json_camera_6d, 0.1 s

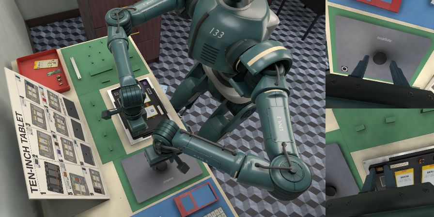R -104 80 917, -5 55 83, -44 -76 48, 21. L -1 181 838, -5 55 83, -90 34 -27, 54. Base. Camera 1693, 5 -55 -83
{"right": {"position": [-0.104, 0.080, 0.917], "rotation": [-0.898, 0.340, -0.281, -0.438, -0.761, 0.478], "gripper": 0.021}, "left": {"position": [-0.001, 0.181, 0.838], "rotation": [0.432, 0.764, -0.479, -0.900, 0.337, -0.275], "gripper": 0.054}, "base": [0.000, 0.000, 0.000]}

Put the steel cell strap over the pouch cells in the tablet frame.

{"right": {"position": [-0.104, 0.077, 0.912], "rotation": [-0.898, 0.339, -0.281, -0.438, -0.761, 0.478], "gripper": 0.021}, "left": {"position": [-0.001, 0.181, 0.838], "rotation": [0.432, 0.764, -0.479, -0.901, 0.337, -0.275], "gripper": 0.054}, "base": [0.000, 0.000, 0.000]}
